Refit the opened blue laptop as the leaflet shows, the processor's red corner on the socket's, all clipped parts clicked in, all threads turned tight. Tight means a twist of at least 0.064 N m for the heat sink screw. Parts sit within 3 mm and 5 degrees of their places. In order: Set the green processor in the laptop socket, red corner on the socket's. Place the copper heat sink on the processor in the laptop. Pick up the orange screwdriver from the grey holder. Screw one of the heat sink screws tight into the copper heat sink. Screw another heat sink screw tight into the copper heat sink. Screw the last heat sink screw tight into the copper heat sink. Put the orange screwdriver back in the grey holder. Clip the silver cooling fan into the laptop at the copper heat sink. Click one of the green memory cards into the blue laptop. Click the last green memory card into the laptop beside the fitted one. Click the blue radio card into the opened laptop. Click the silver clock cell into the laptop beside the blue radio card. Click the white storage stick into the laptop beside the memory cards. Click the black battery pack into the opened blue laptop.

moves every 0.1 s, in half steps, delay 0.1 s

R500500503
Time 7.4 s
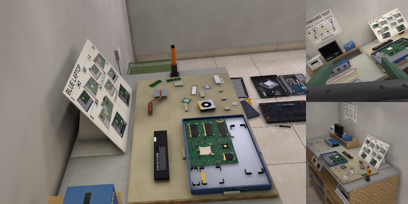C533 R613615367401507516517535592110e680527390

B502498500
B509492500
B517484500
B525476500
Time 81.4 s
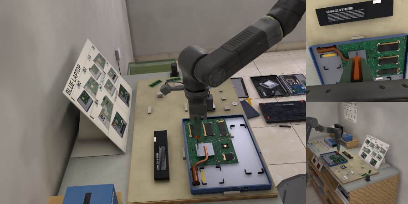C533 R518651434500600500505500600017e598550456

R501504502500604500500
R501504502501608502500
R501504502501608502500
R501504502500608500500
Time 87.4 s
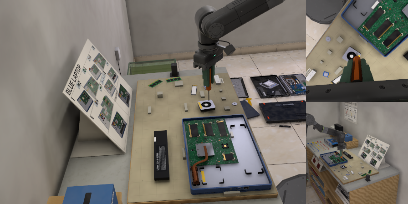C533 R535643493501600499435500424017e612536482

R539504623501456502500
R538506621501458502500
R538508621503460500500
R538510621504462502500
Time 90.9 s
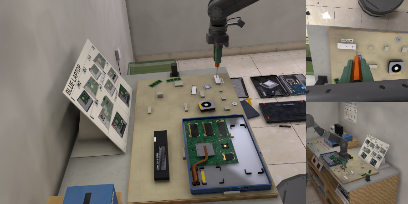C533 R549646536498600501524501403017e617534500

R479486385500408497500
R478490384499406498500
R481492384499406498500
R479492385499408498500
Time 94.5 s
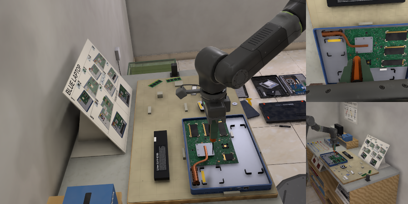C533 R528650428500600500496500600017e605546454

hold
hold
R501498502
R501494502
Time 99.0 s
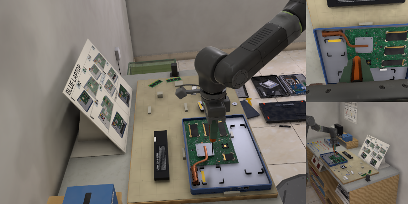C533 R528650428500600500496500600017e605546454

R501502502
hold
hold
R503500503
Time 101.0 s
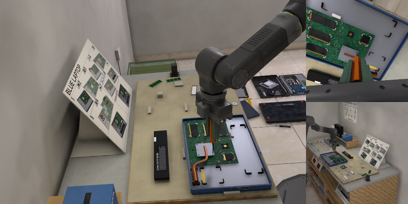C533 R529650428500600500536500407017e605546454

R501504502501612502500
R503504503500612500500
R501504504500614500500
R503504503500614500500
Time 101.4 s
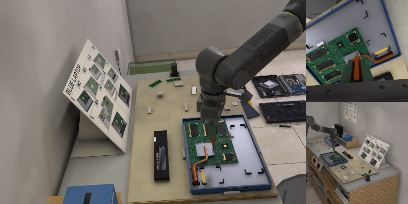C533 R529650428500600500453500412017e605546454

R501504502502614499500
R501504502502612499500
R503504503500604500500
R503504503500566500500
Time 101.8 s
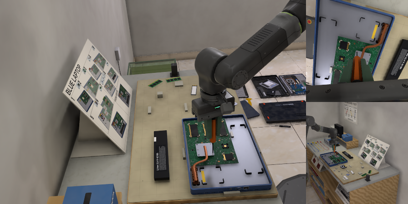C533 R528650428500600500403500477017e605546454

R503504503500524500500
hold
hold
R501498502
R501492502502492499500
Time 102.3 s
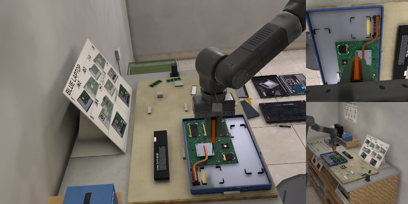C533 R528650428500600499400500496017e605546454

R503492500500452500500
R503494500500410500500
R503498503500392500500
R501498502500390500500
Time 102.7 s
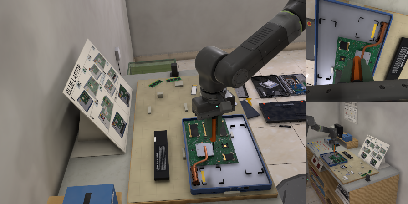C533 R529649428500600500408500461017e605546454

R501498502500390500500
R503498500500388500500
R503498500500388500500
R501498502500390500500
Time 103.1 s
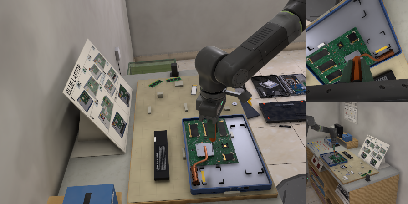C533 R528650428500600500468500405017e605546454

R501498502500390500500
R501498502500388500500
R503498500500388500500
R503498503500388500500
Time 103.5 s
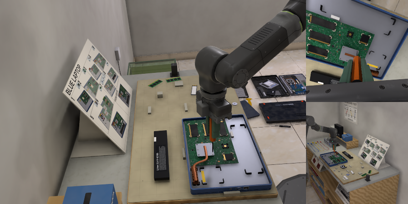C533 R528649428500600500551500414017e605546454

R503498503500388500500
R501498502500388500500
R503500500500388500500
R503500500500388500500
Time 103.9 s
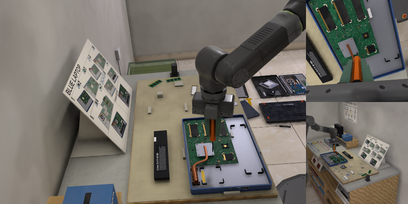C533 R528649429500600500598500482017e605546454

R503498500500388500500
R501498502500388500500
R501498502500388500500
R501498502499390498500
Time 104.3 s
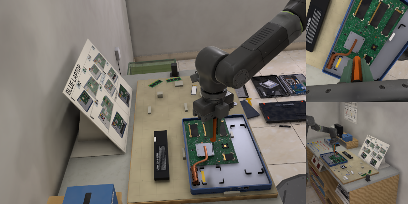C533 R528650428500600500578500563017e605546454

R503498500499390498500
R503498500498396501500
R503504500498434501500
R501508502500486500500
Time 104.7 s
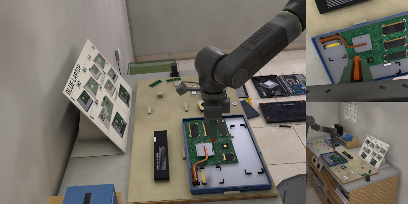C533 R528650428500600500506500600017e605546454

R501506502500544500500
R501504502500590500500
R501504502500610500500
R501504502500614500500
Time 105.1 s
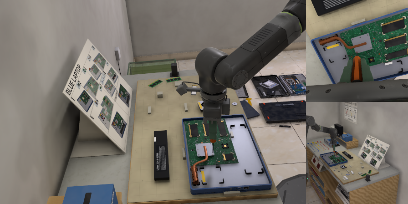C533 R528650428500600500531500595017e605546454

R501504502501614502500
R501504502501614502500
R501504502500614500500
R503504503500614500500
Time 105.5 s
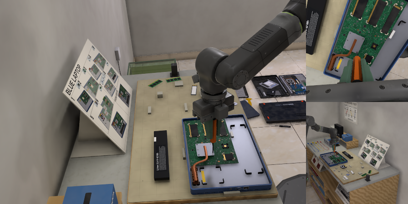C533 R529650428500600500592500539017e605546454

R503504503500614500500
R503504503500614500500
R501504502502614499500
R501504502502614499500
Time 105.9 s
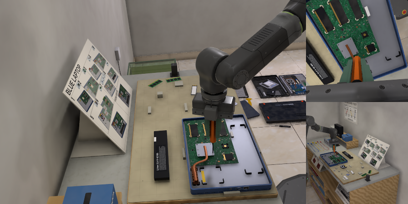C533 R529650428499600500590500456017e605546454

R503504503500614500500
R503504503500614500500
R503504503500614500500
R503504503500614500500
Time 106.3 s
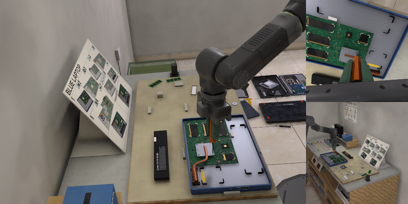C533 R528651428500600500526500403017e605546454

R503504503500614500500
R501504502502614499500
R501504502502614499500
R503504503500614500500
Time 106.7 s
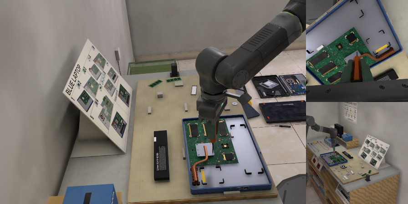C533 R528651428500600500444500417017e605546454

R503504503500614500500
R501504502500606500500
R501504502500566500500
R501504502501524502500
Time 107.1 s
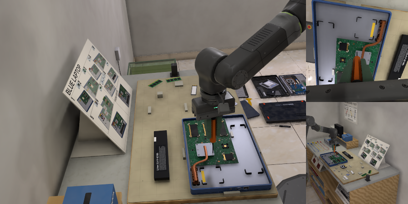C533 R528651428500600500401500486017e605546454

hold
hold
R503498503
R503492503500494500500
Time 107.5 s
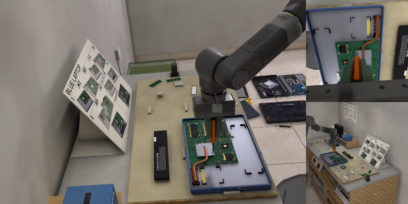C533 R528651428500600500400500496017e605546454

R501492502500454500500
R501494502500410500500
R503498500500392500500
R503498500500390500500
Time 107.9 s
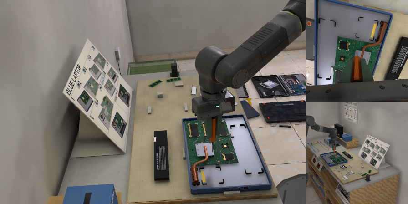C533 R528650428500600500408500462017e605546454

R501498502499388498500
R501498502499388498500
R501498502500388500500
R503498500500388500500
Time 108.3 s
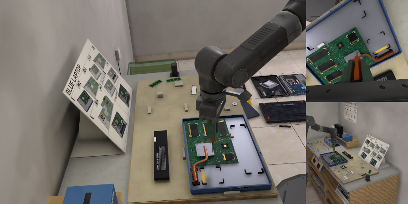C533 R528650428500600500468500405017e605546454

R504498502500388500500
R503498503500388500500
R501498502500390500500
R501498502500390500500
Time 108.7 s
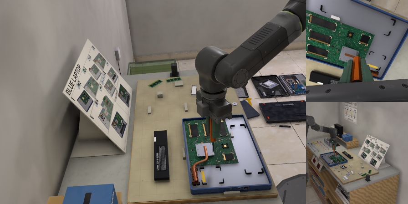C533 R529650428500600500551500414017e605546454

R503498500500388500500
R503498500498388501500
R501498502498388501500
R501498502500388500500
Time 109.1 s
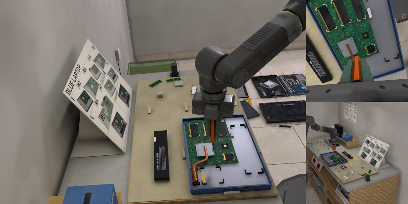C533 R529650428500600500598500482017e605546454

R501498502500388500500
R503498500500388500500
R503498500500388500500
R503498500500388500500
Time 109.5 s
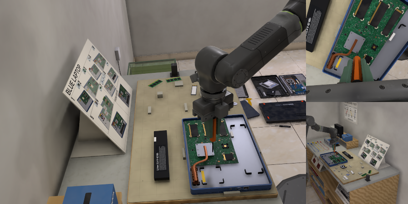C533 R528650428500600500578500563017e605546454

R501498502500388500500
R501500502500396500500
R501504502500436500500
R503508500498486501500
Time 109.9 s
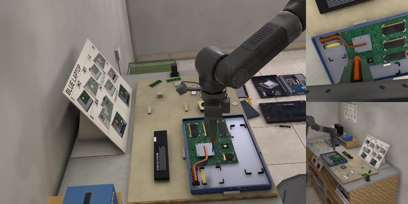C533 R528650428500600500506500600017e605546454

R504506502498544501500
R501504502500590500500
R501504502500610500500
R501504502500614500500
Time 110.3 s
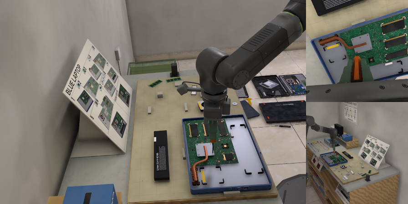C533 R529651428500600500531500595017e605546454

R501504502500614500500
R501504502500614500500
R501504502500614500500
R501504502500614500500
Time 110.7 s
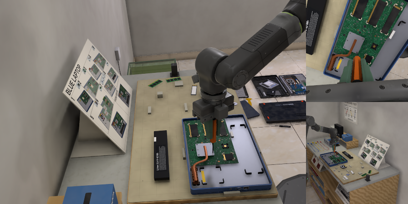C533 R528651428500600500592500539017e605546454

R501504502500614500500
R501504502500614500500
R501504502500614500500
R503504503500614500500
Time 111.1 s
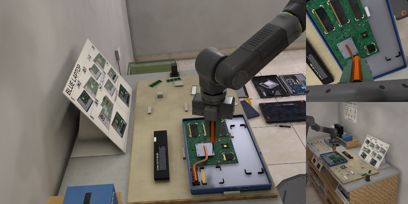C533 R528651428500600500590500456017e605546454

R503504503500614500500
R501504502500614500500
R501504502500614500500
R501504502500614500500
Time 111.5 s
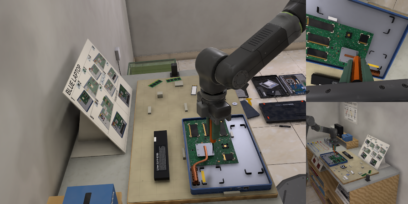C533 R529651428500600500526500403017e605546454

R503504503500614500500
R503504503500614500500
R501504502502614499500
R501504502502614499500
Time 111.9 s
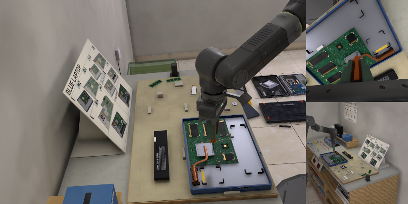C533 R529651428500600499444499417017e605546454

R503504503500614500500
R503504503501606502500
R503504503500568500500
hold
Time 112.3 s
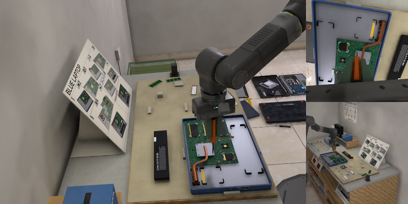C533 R528651428500600500401500486017e605546454

hold
hold
R501498502
R501492502502494499500
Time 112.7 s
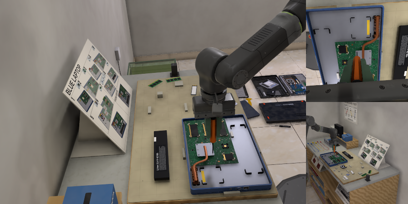C533 R528651428500600499400500496017e605546454

R501492502500454500500
R504494502500410500500
R504496502500392500500
R503498500500390500500
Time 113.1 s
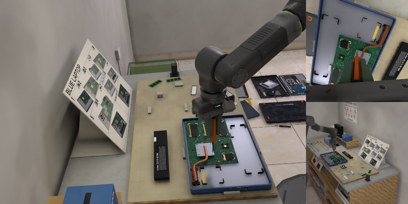C533 R529650428500600500412500452017e605546454

R501498502500390500500
R501498502500388500500
R501498502500388500500
R501500502500388500500
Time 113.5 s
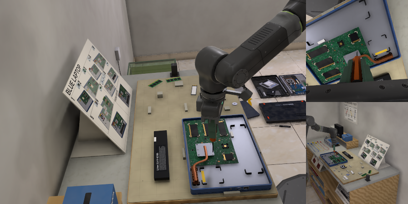C533 R528650428500600500478500402017e605546454

R501500502500388500500
R503498500500388500500
R503498500500388500500
R501498502500388500500
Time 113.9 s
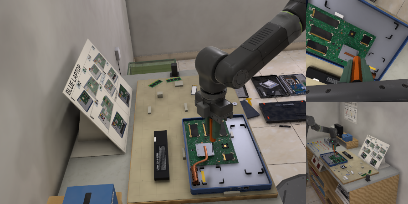C533 R528650428500600500560500420017e605546454

R501498502500390500500
R501498502500390500500
R503498500500388500500
R503498500500388500500
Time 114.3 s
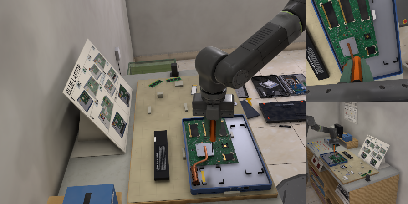C533 R528650428500600500600500492017e605546454

R503498500500388500500
R503498503499388498500
R503498503499388498500
R501498502498388501500
